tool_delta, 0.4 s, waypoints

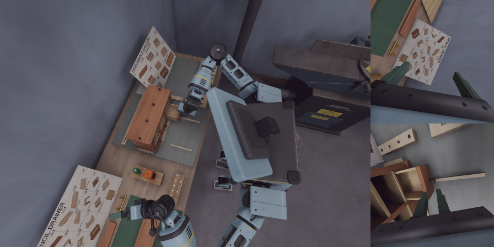R -52 1073 504, -32 94 10, 91 34 -26, 22. L -288 841 -69, -87 46 -15, -45 -89 -8, 110. Base. Camera 1182, -3 92 38, 100 3 0

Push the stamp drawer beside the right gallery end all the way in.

R499508532528500500500 L500501500500500500500
